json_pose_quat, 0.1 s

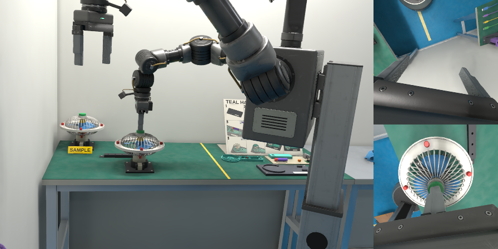R 646 -168 981, 1 0 -100, 55 -84 0, 0. L 494 393 1293, 0 0 -100, 0 100 0, 110. Base. Camera -112 1248 1368, 35 -91 -22, -92 -38 7
{"right": {"position": [0.646, -0.168, 0.981], "rotation": [0.001, 0.958, 0.285, 0.004], "gripper": 0.000}, "left": {"position": [0.494, 0.393, 1.293], "rotation": [0.001, 0.000, 1.000, 0.000], "gripper": 0.110}, "base": [0.000, 0.000, 0.000]}

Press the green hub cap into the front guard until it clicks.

{"right": {"position": [0.646, -0.169, 0.977], "rotation": [0.000, 0.958, 0.286, 0.001]}, "left": {"position": [0.497, 0.392, 1.293], "rotation": [0.000, 0.000, 1.000, 0.001]}, "base": [0.000, 0.000, 0.001]}
